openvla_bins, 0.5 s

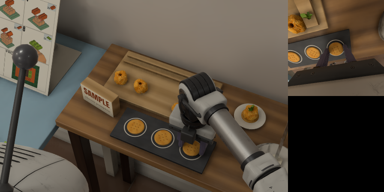R 121 125 1205, 3 61 79, 89 34 -29, 45. Camera 1840, -3 -61 -79

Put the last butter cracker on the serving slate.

128 131 132 128 128 128 139
